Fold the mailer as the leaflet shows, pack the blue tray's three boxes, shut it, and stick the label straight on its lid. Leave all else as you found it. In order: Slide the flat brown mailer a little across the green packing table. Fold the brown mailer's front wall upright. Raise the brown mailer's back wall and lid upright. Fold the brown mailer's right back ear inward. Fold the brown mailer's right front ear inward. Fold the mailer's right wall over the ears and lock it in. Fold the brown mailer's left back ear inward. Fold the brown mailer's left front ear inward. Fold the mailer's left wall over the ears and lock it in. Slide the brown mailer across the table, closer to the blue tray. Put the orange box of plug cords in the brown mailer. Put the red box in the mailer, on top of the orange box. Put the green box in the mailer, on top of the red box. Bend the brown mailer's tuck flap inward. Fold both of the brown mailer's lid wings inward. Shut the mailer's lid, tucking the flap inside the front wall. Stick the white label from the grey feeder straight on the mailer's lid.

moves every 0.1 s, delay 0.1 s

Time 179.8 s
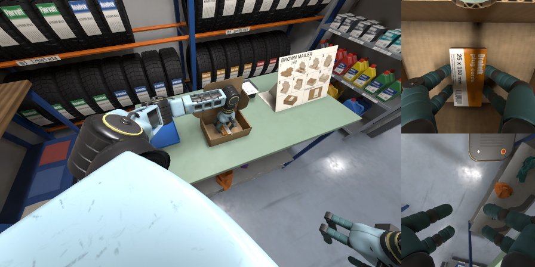C555 R592615243500600501429499570039t519472612i519527612m481527612r481472612e605571168 L531648365500600500406500465044t518530631i519469631m481469631r481530631e460588335 E546555

Lt500505500i500495500m500495500r500505500
Lt500509500i500491500m500491500r500509500
Lm500491500r500510500
Lt500504500i500495500m500495500r500509500
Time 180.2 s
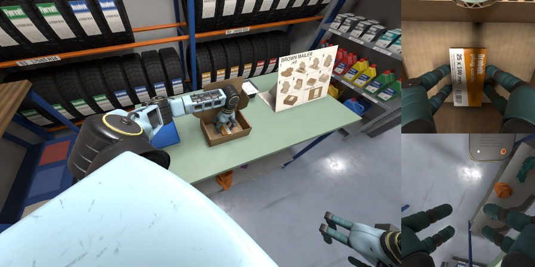C555 R592615243500600501429499570039t519472612i519527612m481527612r481472612e605571168 L531648365500600500406500465055t518536631i519464631m481464631r481534631e460588335 E546555

Li500499500m500499500r500507500
L499500499r500503500
Lr500499500
Lr500497500
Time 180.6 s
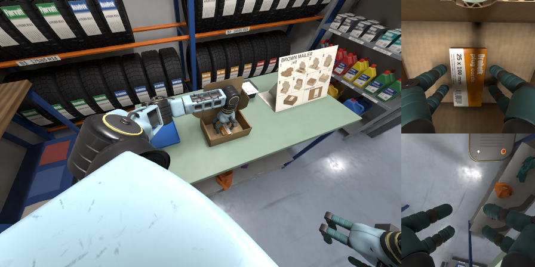C555 R592615243500600501429499570039t519472612i519527612m481527612r481472612e605571168 L531648365500600500406500465063t518540631i519460631m481460631r481542631e460588335 E546555

Lm500501500
hold
L499498499t500500501
L499490499r500499500
L500478499
L501464497
L501454494
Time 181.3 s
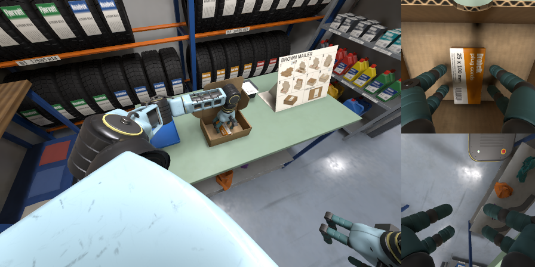C555 R592615243500600501429499570039t519472612i519527612m481527612r481472612e605570168 L531646365500600500406500465063t518540632i519460631m481460631r481540631e460587335 E546555

L501452493
L501457493t500500499
L500471495
hold
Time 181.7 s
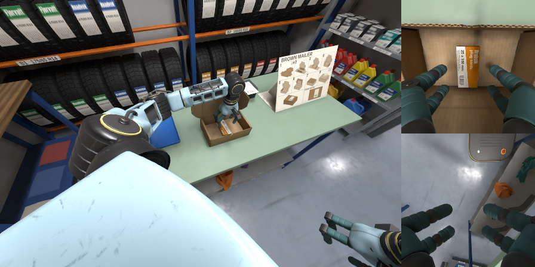C555 R592615243500600501429499570039t519472612i519527612m481527612r481472612e605570168 L532631363501600500406501465063t518540631i519460631m481460631r481540631e459584338 E546555

hold
hold
L500499499
hold
L488498495500495500500t500502500i500498500m500498500r500501500
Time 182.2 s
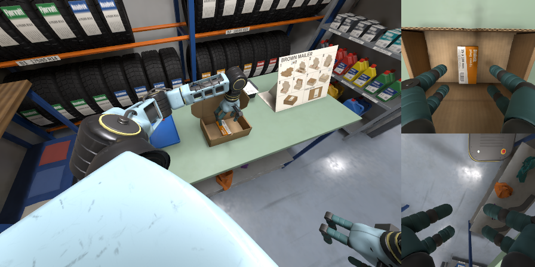C555 R592615243500600501429499570039t519472612i519527612m481527612r481472612e605571168 L532627363500600500406500465063t518540631i519460631m481460631r481540631e460583338 E546555

L468495488500487500500e467495499
L447493479500477500500e445489497
L431490473500470500500r500501500
L422490470500466500500
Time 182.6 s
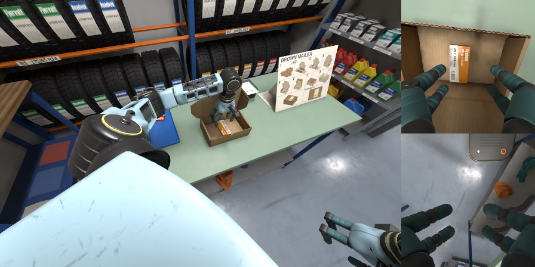C555 R591615243500600501429499570039t519472612i519527612m481527612r481472612e605570167 L524626359501600500411501454066t518541631i519459631m481459631r481541631e450582338 E546555

L418489469499465500500
L419489471499465501500
L420489476498466501500e448366475
L421490489498466502500e469366466
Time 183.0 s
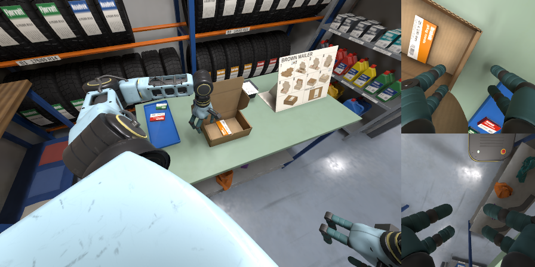C555 R592615243500600501429499570039t519472612i519527612m481527612r481472612e605570168 L502624352502600502432502427067t518541631i519459631m481459631r481541631e423563333 E546555

L421491508498467501500
L422493528498468500500
L426495545499471500500
L430497555500474500500
